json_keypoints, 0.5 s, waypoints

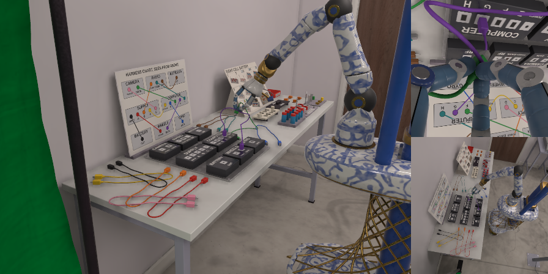R 548 26 970, 47 27 -84, 15 92 37, 5, tips 0 -13 146, 4 2 142, -11 9 147. Base. Camera -103 1365 1375, 49 -80 -34, -85 -53 0
{"arm": {"points": [492.7, -5.7, 1071.3, 546.5, 14.6, 965.2, 550.4, 37.8, 974.7], "thumb": [0.0, -13.2, 145.9], "index": [3.8, 2.3, 142.1], "middle": [-11.3, 9.2, 146.6]}, "base": [0.0, 0.0, 0.000]}

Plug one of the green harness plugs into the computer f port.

{"arm": {"points": [519.7, 66.0, 1050.7, 581.1, 70.2, 947.3, 576.8, 89.7, 947.4], "thumb": [0.0, 3.4, 137.0], "index": [-8.6, -4.6, 132.5], "middle": [9.6, -5.9, 131.6]}, "base": [0.0, -0.2, 0.000]}
